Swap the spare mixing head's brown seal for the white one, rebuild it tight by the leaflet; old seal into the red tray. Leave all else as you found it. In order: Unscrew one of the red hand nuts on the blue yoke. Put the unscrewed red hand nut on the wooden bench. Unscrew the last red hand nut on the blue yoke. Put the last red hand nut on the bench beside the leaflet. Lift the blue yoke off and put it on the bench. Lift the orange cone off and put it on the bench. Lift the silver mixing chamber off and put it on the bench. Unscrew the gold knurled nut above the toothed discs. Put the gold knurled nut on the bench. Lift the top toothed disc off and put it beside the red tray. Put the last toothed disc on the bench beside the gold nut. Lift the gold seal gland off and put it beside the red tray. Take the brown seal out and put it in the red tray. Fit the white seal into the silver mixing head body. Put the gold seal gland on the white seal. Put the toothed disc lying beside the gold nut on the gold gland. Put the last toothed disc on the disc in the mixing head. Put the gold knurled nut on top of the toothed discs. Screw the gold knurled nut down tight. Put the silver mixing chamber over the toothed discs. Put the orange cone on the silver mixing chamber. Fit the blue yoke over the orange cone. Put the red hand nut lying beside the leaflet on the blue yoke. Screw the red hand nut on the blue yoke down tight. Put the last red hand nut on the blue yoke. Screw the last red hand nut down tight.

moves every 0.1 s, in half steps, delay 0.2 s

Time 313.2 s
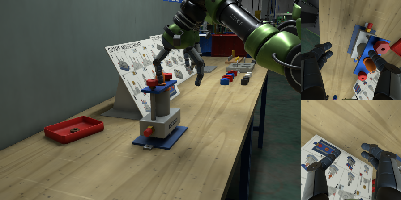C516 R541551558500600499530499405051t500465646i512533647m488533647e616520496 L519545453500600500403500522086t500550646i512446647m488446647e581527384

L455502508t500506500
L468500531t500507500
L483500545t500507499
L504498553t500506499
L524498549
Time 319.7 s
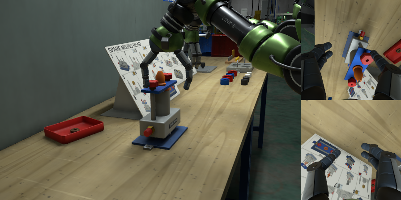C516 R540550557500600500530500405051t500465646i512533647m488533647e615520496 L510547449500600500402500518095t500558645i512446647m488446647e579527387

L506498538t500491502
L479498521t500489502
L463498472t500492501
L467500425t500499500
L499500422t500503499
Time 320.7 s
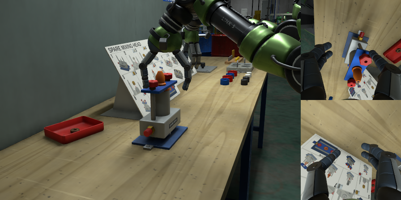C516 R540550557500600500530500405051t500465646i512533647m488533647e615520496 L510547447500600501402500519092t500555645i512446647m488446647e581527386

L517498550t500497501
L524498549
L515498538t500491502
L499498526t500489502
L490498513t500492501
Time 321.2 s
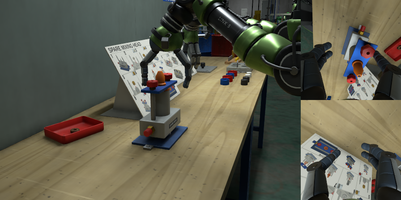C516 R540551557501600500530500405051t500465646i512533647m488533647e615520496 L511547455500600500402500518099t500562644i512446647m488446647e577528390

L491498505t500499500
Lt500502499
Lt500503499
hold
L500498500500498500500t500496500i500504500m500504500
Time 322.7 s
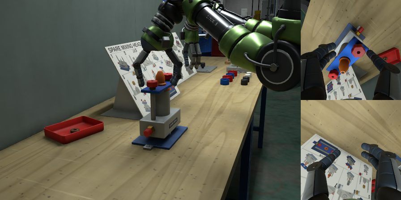C516 R540550557500600500530500405051t500465646i512533647m488533647e615520496 L504546456500600501402500478075t500549645i512456647m488456647e570527398

L485498493500472500500i500505500m500505500
L492498494498480499500i500505500m500505500
L497498496i500505500m500505500
Li500505500m500505500
Li500505500m500505500
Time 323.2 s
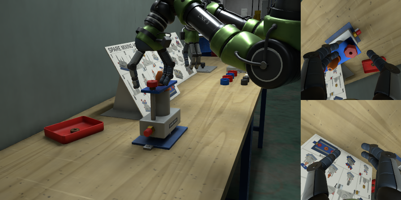C516 R540550557500600500530500405051t500465646i512533647m488533647e615520496 L500546454500600501411501454069t500549645i512463647m488463647e567527402

Li500505500m500505500
Li500505500m500505500
Li500505500m500505500
Li500505500m500506500
Li500505500m500506500
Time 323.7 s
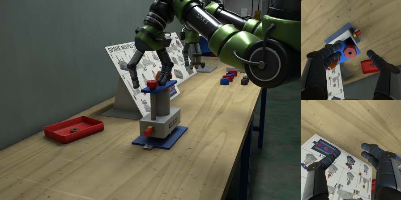C516 R540550557500600500530500405051t500465646i512533647m488533647e615520496 L500546454501600500412501452062t500549645i512470647m488470647e566527403

Li500505500m500505500
Li500505500m500506500
Li500505500m500506500
Li500505500m500506500
Lt500499500i500501499m500502499
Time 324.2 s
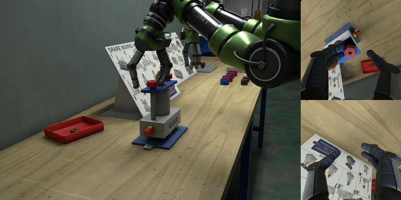C516 R540550557500600500530500405051t500465646i512533647m488533647e615520496 L500546454501600500412501453054t500549645i512478647m488478647e566527403

Lt500492500i500505498m500506498
Lt500482499i500512496m500512496
L499500497502504501500t500473496i500519493m500519492
L499498497502526501500t500476495i500519493m500520492
L497498496502552501500t500478494i500525492m500525491
L494496495500572500500i500525491m500525491
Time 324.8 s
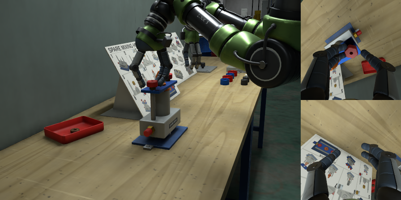C516 R541550558500600500530500405051t500465646i512533647m488533647e615520496 L501546455501600501411501454028t500528644i512483645m488484646e566527403

L494496495500580500500t500484495m500524492
L494498495501584503500i500525490
L493498497501584503500
L493498497501584503500m500522490
L491498496501578503500
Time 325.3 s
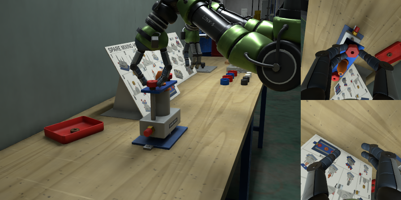C516 R541550558500600500530500405051t500465646i512533647m488533647e615520496 L501546455502600500400502505023t500526643i512485647m488488647e570527398

L491498496503556504500
L490498498503530504500i500526488
hold
L490498498
hold
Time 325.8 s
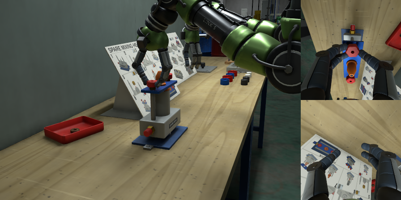C516 R541550558500600500530500405051t500465646i512533647m488533647e615520496 L502546455502600500411502545022t500526643i512484647m488489647e573528394

Lt500488497i500520492m500516493
Lt500496499i500507498m500506498
Lt500501500i500499500m500499500
Lt500502500i500498500m500498500
Lt500504500i500498499m500498499
Lt500505500i500499499m500498499
Lt500505501i500491498m500489498
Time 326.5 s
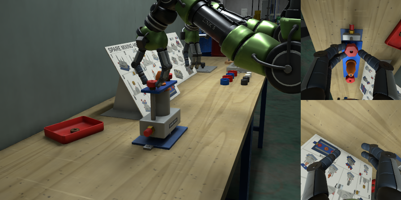C516 R540550558500600500530500405051t500465646i512533647m488533647e615520496 L501546455501600500411501546028t500527643i512479648m488484648e573528394

Lt500503502m500487499
Lt500500502m500488498
Lt500497501i500498500m500495500
Li500501500m500501500
hold
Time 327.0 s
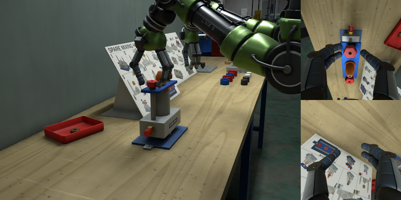C516 R540550557500600500530500405051t500465646i512533647m488533647e615520496 L500546454501600500411501546044t500532645i512471646m488470646e573528394

hold
hold
L501500498500494500500
L501498498500464500500
L501496498498430499500
L503494499500404500500
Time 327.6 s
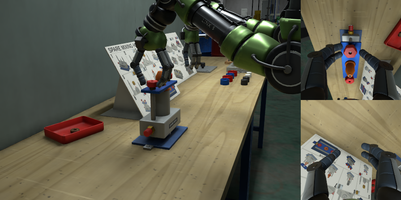C516 R540550557500600500530500405051t500465646i512533647m488533647e615520496 L500546455501600500411501545040t500529645i512472646m488472646e573528394

L501496498500392500500
L501498498500390500500
L501498498499396502500
L503498499499428502500
L503498499497462501500
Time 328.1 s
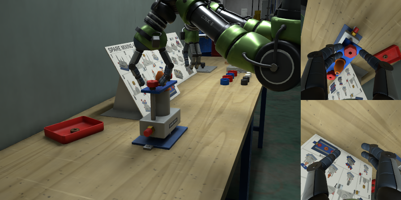C516 R540550557500600500530500405051t500465646i512533647m488533647e615520496 L500546454501600501402501482040t500529645i512472646m488472646e569527399

hold
hold
hold
L501502498t500497500i500504500m500503500
Lt500496500m500504500
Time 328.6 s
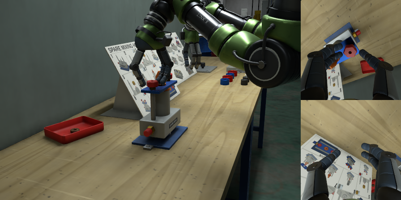C516 R540550557500600500530500405051t500465646i512533647m488533647e615520496 L500545454500600500413500451040t500529645i512472646m488472646e566527403

L501502498t500496500i500504500m500504500
Lt500496500i500504500m500504500
L503500499t500496500i500504500m500504500
Lt500496500i500504500m500504500
Lt500496500i500504500m500504500
Lt500501500i500504500m500499500
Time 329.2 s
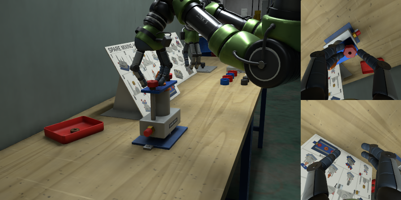C516 R540550557500600500530500405051t500465646i512533647m488533647e615520496 L500546454500600500412500452029t500524645i512477646m488477646e566527403

Lt500492497i500506498m500506498
L501500498502504501500t500482493i500513495m500514495
L501500498502528501500t500478491i500516494m500517494
L501498498500554500500
L500498500500574500500t500478491i500517494m500517494
L502498501500580500500t500477489i500519492m500519493
L503498499502582501500
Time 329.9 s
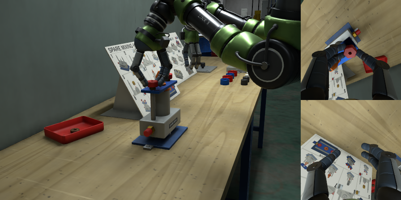C516 R540550557500600500530500405051t500465646i512533647m488533647e615520496 L500546454501600501407501464023t500520644i512480646m488480646e567527401

L503498499502584501500
L503498499502584501500t500477490i500519493
L503498499500580500500
L503498499499556502500
hold
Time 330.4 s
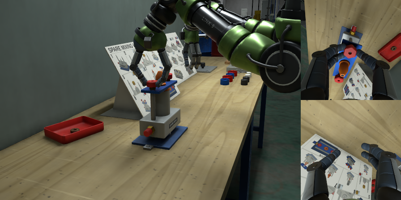C516 R540550557500600500530500405051t500465646i512533647m488533647e615520496 L500546455501600500403501522022t500520644i512480646m488481646e572528396

L501498498502512501500
hold
hold
hold
Lt500482493i500516494m500514495
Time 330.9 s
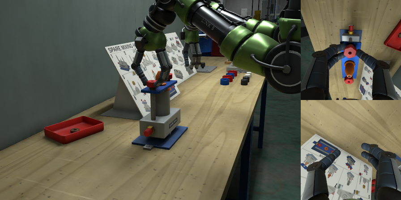C516 R540550558500600500530500405051t500465646i512533647m488533647e615520496 L500546455501600500411501545023t500520644i512480646m488481646e573528394

Lt500494498i500505499m500505499
L502496496t500501500i500499500m500499500
Lt500502500i500498500m500498500
L502498496t500503500i500497500m500497500
Lt500503500i500496500m500496500
Lt500513500i500488500m500487500
Lt500521501i500481500m500478500
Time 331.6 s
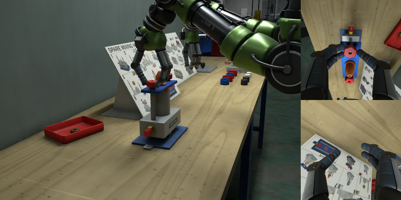C516 R540550557500600500530500405051t500465646i512533647m488533647e615520496 L500546454501600500411501546029t500523644i512477646m488477646e573528394

Li500482500m500481500
Lm500488500
Lm500496500
Lt500502500
hold
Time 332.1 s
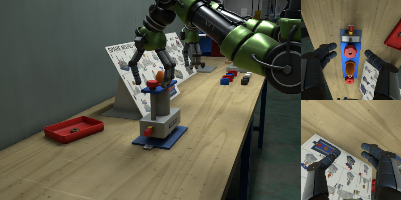C516 R540550557500600500530500405051t500465646i512533647m488533647e615520496 L500546454501600500411501546070t500544645i512457647m488456646e573528394

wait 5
L502496496500498500500
L500488480500488500500
L497476459500478500500
L496466438499466502500
L494458427499460502500
L494456422499458502500
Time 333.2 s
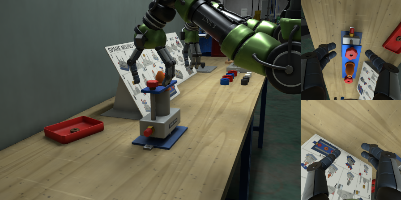C516 R540550557500600500530500405051t500465646i512533647m488533647e615520496 L500544451501600500408501539072t500545645i512456647m488456647e574528394

L492454421500456500500
L492456421500456500500
L492456421498456499500
L493458426497460501500
L495460431497462501500
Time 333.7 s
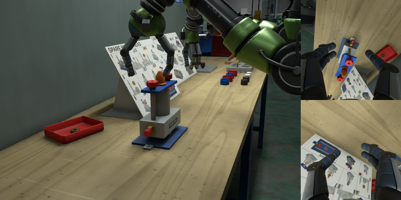C516 R540550557500600500530500405051t500465646i512533647m488533647e615520496 L498534434500600501400500507072t500545645i512456647m488456647e575528393

L495466445499470502500
L498474457498476499500
L498484475
L501494487498494499500
L502498496
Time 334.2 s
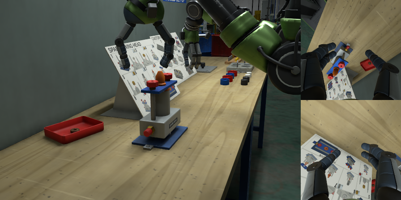C516 R540550557500600500530500405051t500465646i512533647m488533647e615520496 L497527421500600501401500483072t500545645i512456647m488456647e573528394

hold
hold
hold
hold
hold
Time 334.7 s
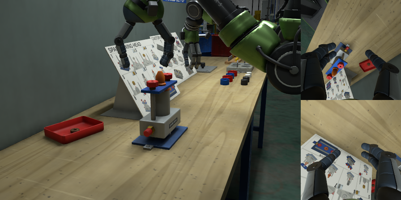C516 R540550557500600500530500405051t500465646i512533647m488533647e615520496 L497527420500600500402500482072t500545645i512456647m488456647e572528394

hold
hold
hold
hold
hold
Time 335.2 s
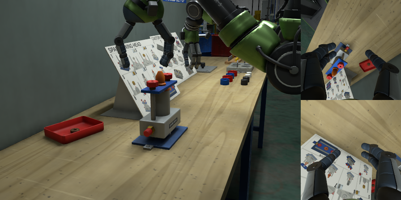C516 R540550557500600500530500405051t500465646i512533647m488533647e615520496 L497527420500600500402500482072t500545645i512456647m488456647e572528394

done
